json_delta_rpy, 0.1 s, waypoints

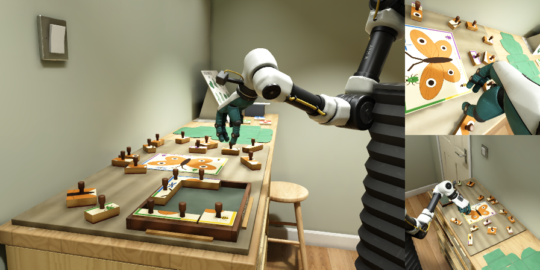R 453 -321 88, 0 0 -100, 8 -100 0, 27, tips 15 26 124, 24 68 125, 6 68 125, -10 40 66, -21 39 60. Base. Camera 945 493 277, -44 -88 -19, -89 45 1

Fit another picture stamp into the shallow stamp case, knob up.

{"arm": {"position": {"x": -5.2, "y": -20.5, "z": 0.2}, "rotation": {"roll": 0.2, "pitch": 0.1, "yaw": 20.1}, "thumb": {"thumb_x": 0.0, "thumb_y": 0.1, "thumb_z": 0.0}, "index": {"index_x": 0.0, "index_y": 1.0, "index_z": -0.7}, "middle": {"middle_x": 0.0, "middle_y": -0.1, "middle_z": 0.0}, "ring": {"ring_x": -0.1, "ring_y": 0.9, "ring_z": -0.6}, "little": {"little_x": -0.6, "little_y": 0.1, "little_z": -0.4}}, "base": {"forward": 0.5, "left": 0.3, "turn_left": 0.0}}
